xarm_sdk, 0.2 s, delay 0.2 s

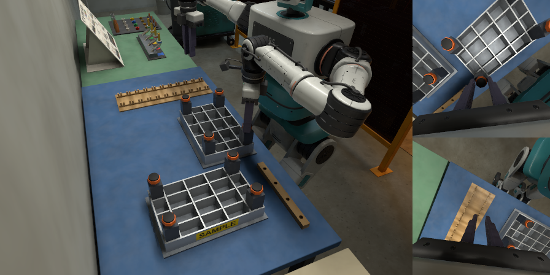R 288 -321 194, 1 1 -100, -20 98 1, 24. L 301 120 117, 0 0 -100, -63 -77 0, 37. Base. Camera 777 705 687, -37 -67 -64, -87 48 0
right.set_servo_cartesian([287.7, -321.1, 194.0, 179.7, 0.5, -168.2])
right.set_gripper_position(158)
left.set_servo_cartesian([300.9, 119.7, 117.3, 179.9, 0.0, -39.4])
left.set_gripper_position(248)
base.move(0.0, 0.0, 0.0)

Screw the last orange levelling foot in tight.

right.set_servo_cartesian([287.9, -321.2, 193.8, 179.7, 0.4, -168.2])
left.set_servo_cartesian([300.8, 119.6, 115.6, 179.9, 0.0, -37.3])
left.set_gripper_position(308)
base.move(-0.1, 0.0, 0.0)
